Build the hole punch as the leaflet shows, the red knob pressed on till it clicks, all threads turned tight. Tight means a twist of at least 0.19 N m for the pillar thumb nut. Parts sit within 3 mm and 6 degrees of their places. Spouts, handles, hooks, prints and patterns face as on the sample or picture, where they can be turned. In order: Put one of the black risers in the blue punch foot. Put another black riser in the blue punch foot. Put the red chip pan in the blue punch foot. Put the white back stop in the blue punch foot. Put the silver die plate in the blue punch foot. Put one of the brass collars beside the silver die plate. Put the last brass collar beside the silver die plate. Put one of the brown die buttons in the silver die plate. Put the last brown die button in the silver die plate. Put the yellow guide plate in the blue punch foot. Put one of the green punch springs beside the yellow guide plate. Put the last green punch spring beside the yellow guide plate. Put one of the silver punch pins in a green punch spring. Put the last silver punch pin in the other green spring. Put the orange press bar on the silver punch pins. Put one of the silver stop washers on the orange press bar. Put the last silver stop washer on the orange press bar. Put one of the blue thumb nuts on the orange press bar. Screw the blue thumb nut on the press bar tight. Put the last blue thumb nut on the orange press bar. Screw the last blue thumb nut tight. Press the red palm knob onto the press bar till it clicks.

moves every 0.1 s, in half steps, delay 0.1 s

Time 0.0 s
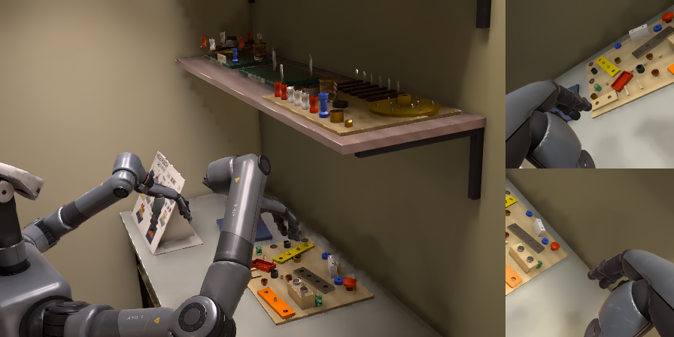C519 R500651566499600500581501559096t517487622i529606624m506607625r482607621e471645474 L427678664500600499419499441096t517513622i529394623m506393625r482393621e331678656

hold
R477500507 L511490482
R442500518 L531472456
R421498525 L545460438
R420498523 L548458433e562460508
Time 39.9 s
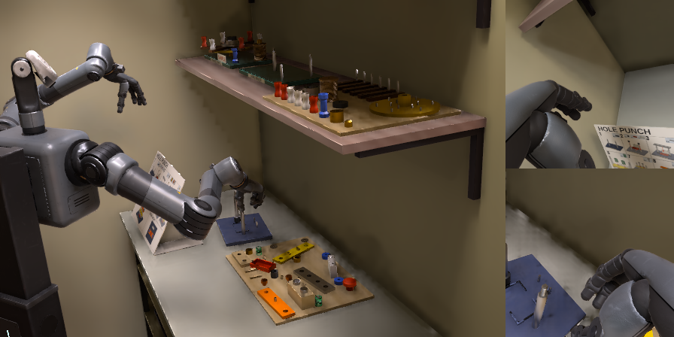C519 R484698728485596524580497560031t517523623i526571624m506571624r487540567e454655614 L385612775500600499451499413096t517513622i529394623m506393625r482393621e291605762

R532528399
R532528399499502502500
R530528398
R530530398
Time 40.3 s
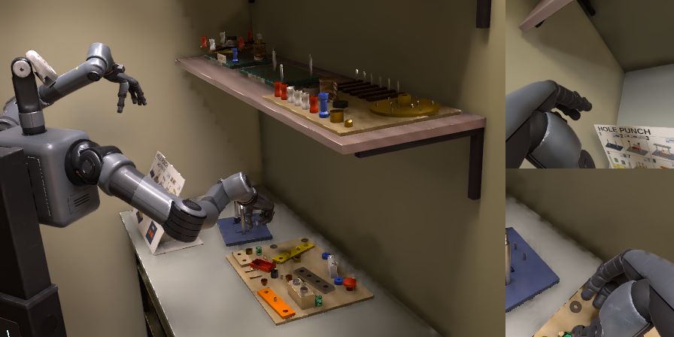C519 R491704705484596524580499559031t517523623i526571624m506571624r487540567e449647596 L385612775500600499451499413096t517513622i529394623m506393625r482393621e291605762

R530530398499500502500
R532532399e478454452
R530534402497502501500
R526538413
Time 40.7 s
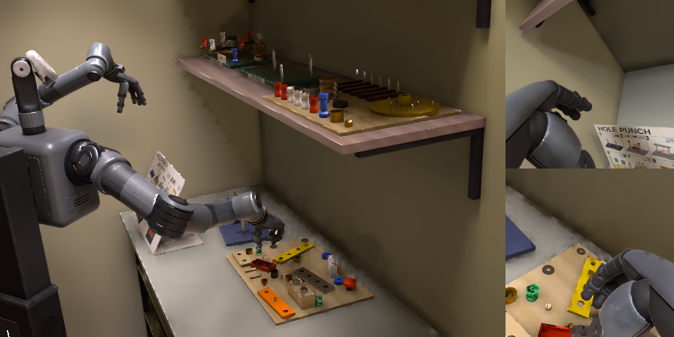C519 R498711682483596524581499559031t517523623i526571624m506571624r487540567e443639583 L385612775500600499451499413096t517513622i529394623m506393625r482393621e291605762

R521542431
R513540456
R506532481
R502518494
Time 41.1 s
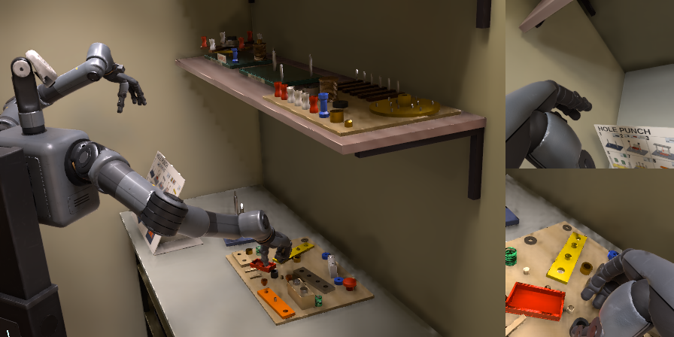C519 R502719669483596523581500558031t517523623i526571624m506571624r487540567e440635579 L385612775500600499451499413096t517513622i529394623m506393625r482393621e291605762

hold
hold
hold
R500506500499502502500
R500516500
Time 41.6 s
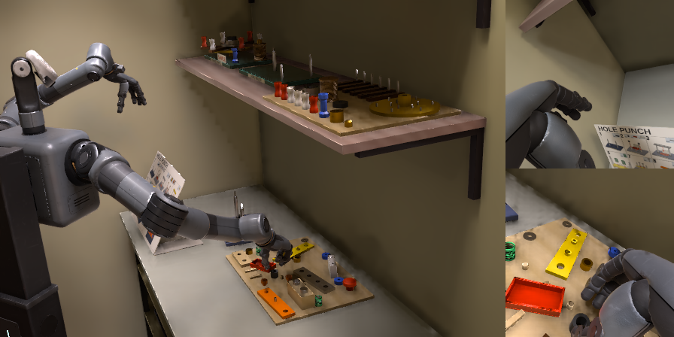C519 R502721669483596523581500558031t517523623i526571624m506571624r487540567e440636579 L385612775500600499451499413096t517513622i529394623m506393625r482393621e291605762

R498526499
R498530499
R500524500
R500516500
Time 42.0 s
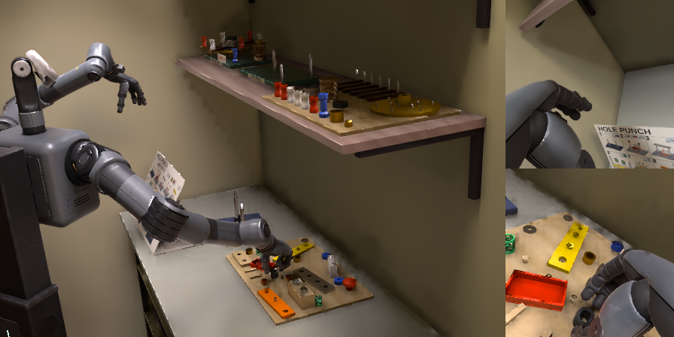C519 R502725669482596523582501558031t517523623i526571624m506571624r487540567e440640580 L385612775500600499451499413096t517513622i529394623m506393625r482393621e291605762

hold
hold
R500500500502500501500
hold
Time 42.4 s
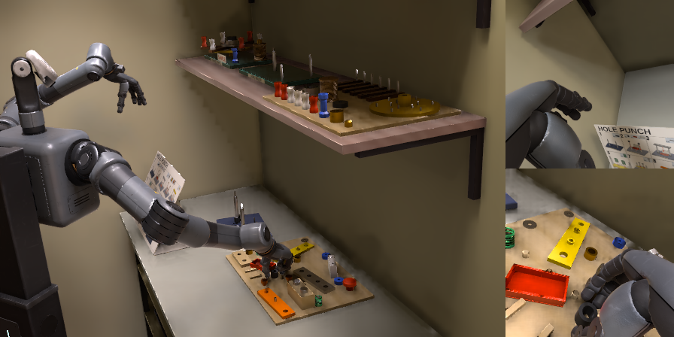C519 R502728669483596523582501558031t517523623i526571624m506571624r487540567e440641581 L385612775500600499451499413096t517513622i529394623m506393625r482393621e291605762

hold
Rt500502500i500498500m500498500
Rt500504500i500496500m500495500
hold
Rt500504500i500496500m500495500
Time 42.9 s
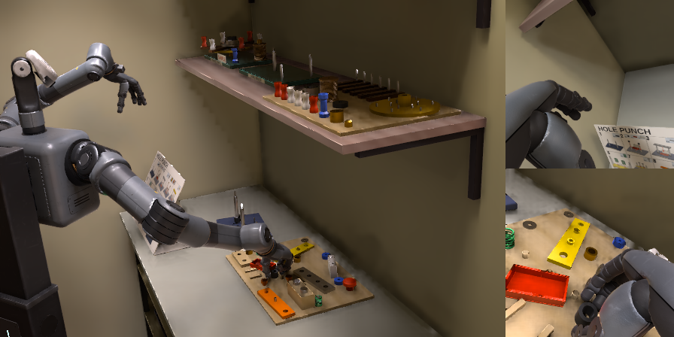C519 R502728669482595524582501558028t517525623i526569624m506569624r487540567e440641581 L385612775500600499451499413096t517513622i529394623m506393625r482393621e291605762

Rt500503500i500496500m500495500
Rt500503500i500496500m500495500
Rt500503500i500496500m500495500
Rt500499500i500496500m500501500
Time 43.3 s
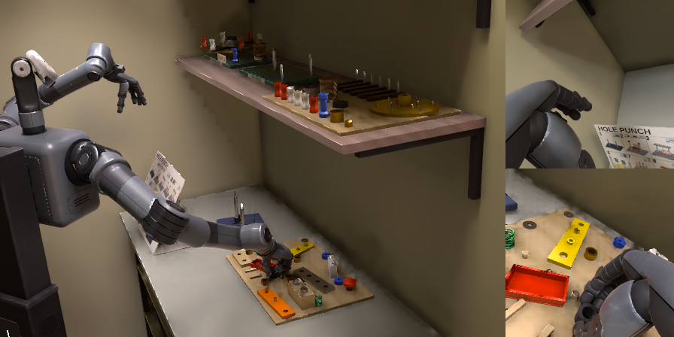C519 R502728669482595524582501558019t517528623i525564624m506563625r487540567e440641581 L385612775500600499451499413096t517513622i529394623m506393625r482393621e291605762

Rt500503499i500500499m500499499
Rt500507498i500499499m500498498r500500498
Rt501510498i500498499m500496499r500500497
Rt500507499
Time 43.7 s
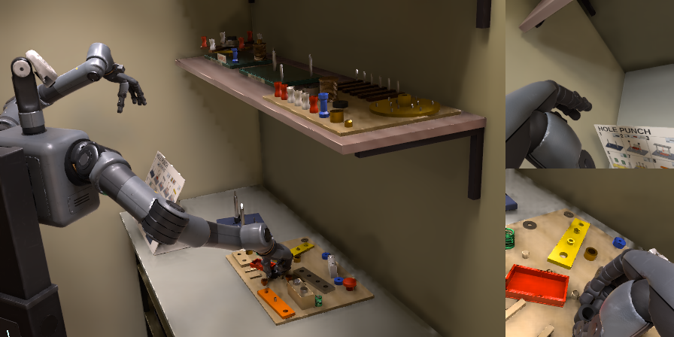C519 R502728669482595524582501558018t517529623i525564624m506562624r487540566e440641581 L385612775500600499451499413096t517513622i529394623m506393625r482393621e291605762

R499498502m500497499r500500497
R499490502r500500497
R498478506t500507498i500496499m500496498
R493462519t501507498r500500497
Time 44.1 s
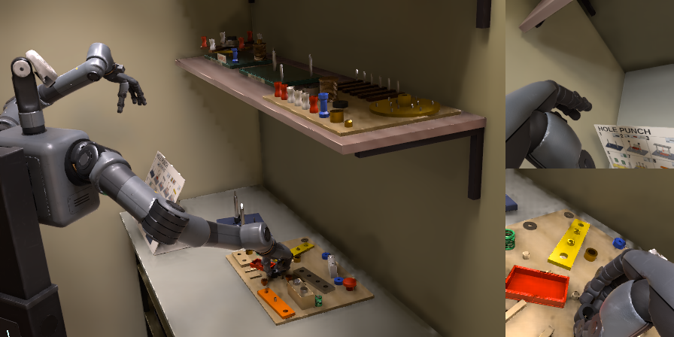C519 R502727669482595524582501558017t517530623i525564624m506562624r487540562e440641581 L385612775500600499451499413096t517513622i529394623m506393625r482393621e291605762

R488450536m500495499
R480446561r500501497
R474448582500498500500
R470452591
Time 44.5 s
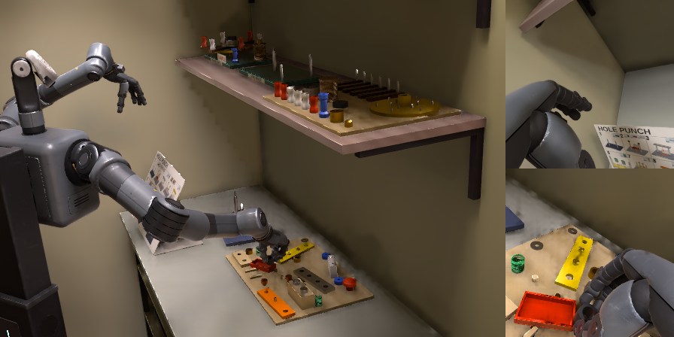C519 R499717677482595524582501558016t517530623i525563624m506562625r487540559e441640581 L385612775500600500451499413096t517513622i529394623m506393625r482393621e291605762

R469458593t500509498i500495499m500495498r500501499
R469460595500498500500t500510498r500501499
R469458595e532518554
R469458595r500501499
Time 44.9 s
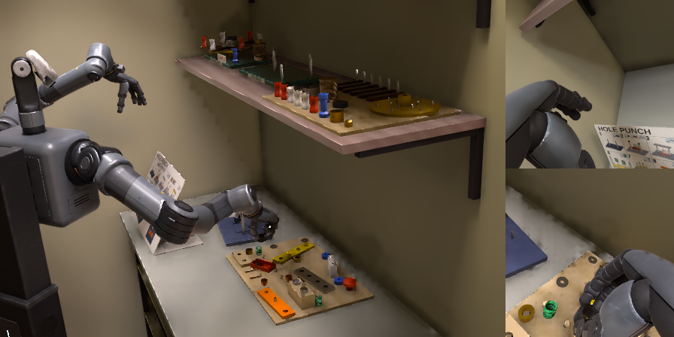C519 R492708698482596523581501559016t517530623i525563624m506562625r487542557e446645590 L385612775500600500451499413096t517513622i529394623m506393625r482393621e291605762

R469458595500498500500
R469458595
R469458595
R469462595502498501500
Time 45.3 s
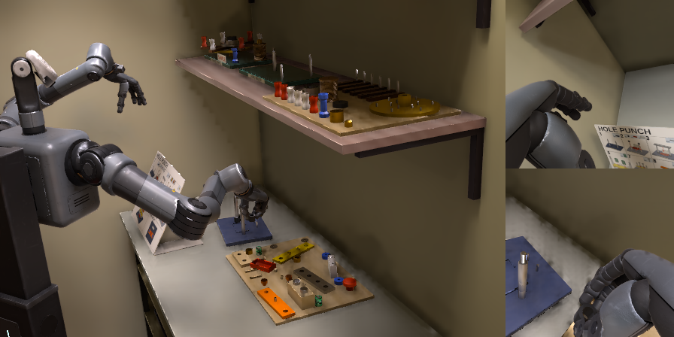C519 R485698719482596523580501560016t517530624i525563624m506562625r486543557e453650604 L385612775500600500451499413096t517513622i529394623m506393625r482393621e291605762

R469464595
R470476585
R474490569500498500500
R485506543
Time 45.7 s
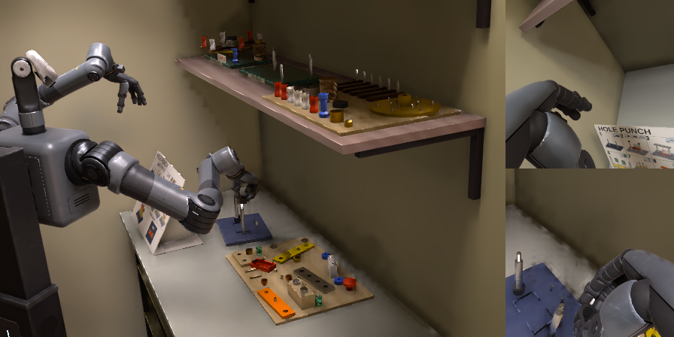C519 R478691739481596523579501561016t517530624i525563624m506562625r486543556e456655623 L385612775500600500451499413096t517513622i529394623m506393625r482393621e291605762

R494516521
R497514507
hold
hold
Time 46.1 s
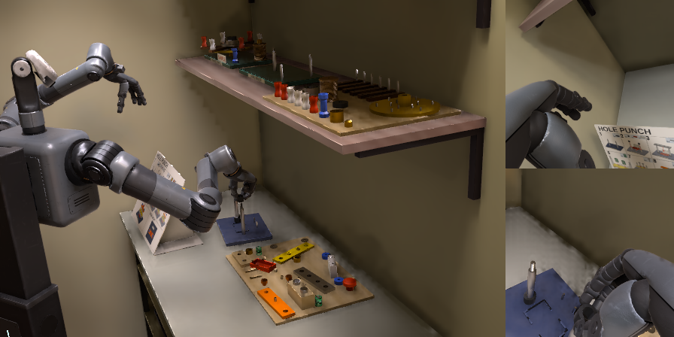C519 R476693746481596522579501562016t517530624i525563624m506562625r486543556e455657629 L385612775500600499451499413096t517513622i529394623m506393625r482393621e291605762

hold
R503508499500500496500
R503516499499500493500
R501526498
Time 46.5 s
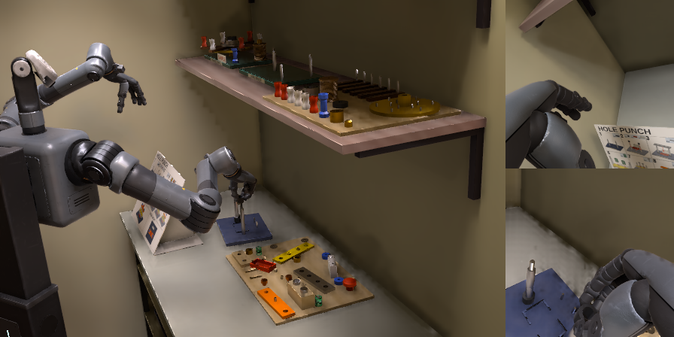C519 R476695746483596522579500562016t517530624i525563624m506562625r486543556e455657629 L385612775500600499451499413096t517513622i529394623m506393625r482393621e291605762

R500530500
R500524500
R500516500
R500516500
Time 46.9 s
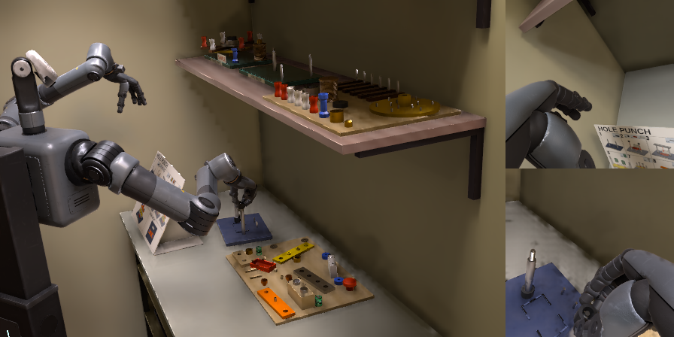C519 R476700746484596522579499562016t517530624i525563624m506562625r486543556e454659629 L385612775500600499451499413096t517513622i529394623m506393625r482393621e291605762

R500522500
R500536500
R500552500e491512501
R501560498
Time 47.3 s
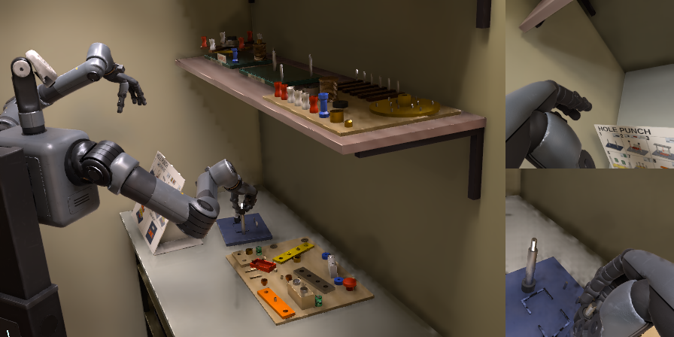C519 R476707746484596522579499562016t517530624i525563624m506562625r486543556e452661630 L385612775500600499451499413096t517513622i529394623m506393625r482393621e291605762

R501562498t502510497m500494497
R500562500
R500558500
R500542500t500508498i500496499m500495498
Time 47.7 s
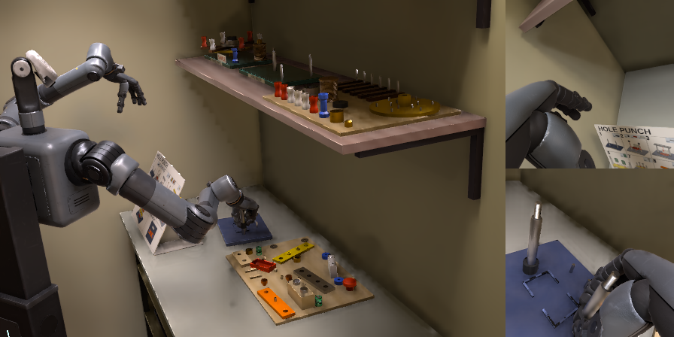C519 R476720746484596522579499562016t518530623i525563624m506561624r486543556e449665631 L385612775500600499451499413096t517513622i529394623m506393625r482393621e291605762

R498526499t500506498i500497499m500496498
R498510499
hold
hold
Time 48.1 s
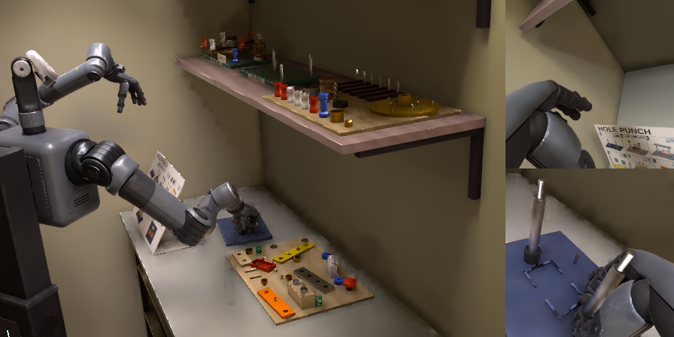C519 R476725746484596522579499562016t518529623i525563624m506561624r486543556e447668631 L385612775500600499451499413096t517513622i529394623m506393625r482393621e291605762

R500500500t500505499i500498500m500497499
R500502500t500502500i500499500m500499500
Rt500499500i500501500m500501500
R500498500t500499500i500501500m500501500
R500484500t500498500i500502500m500502500
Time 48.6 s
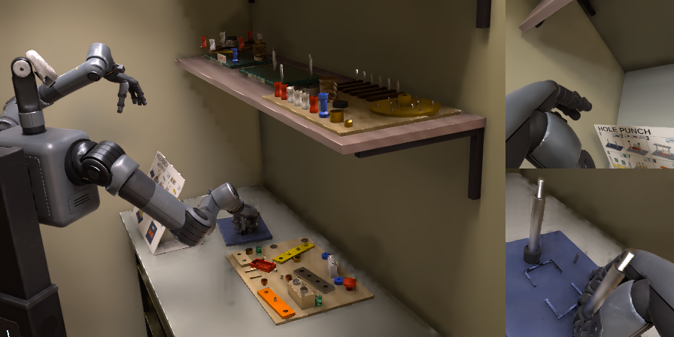C519 R476725746484596522579499562018t518528623i525564625m506562624r486543556e447668631 L385612775500600499451499413096t517513622i529394623m506393625r482393621e291605762

R500466500t500498500i500503500m500503500
R500442500t500494500i501506500m500508500r500499502
R501422498t500489500i501511500m500513500r500499505e525470491
R501412498t499490500i501511500m500513500r500497506
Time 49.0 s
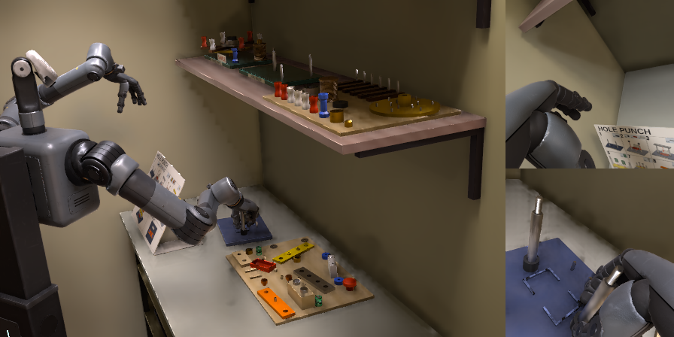C519 R476718746484596522579499561024t518526623i525567625m506566624r486543557e449666630 L385612775500600499451499413096t517513622i529394623m506393625r482393621e291605762

R500416494t499493500r500498506
R504438480496498499500r500499505
R509468461495494496500r500500504
R514496437493490495500
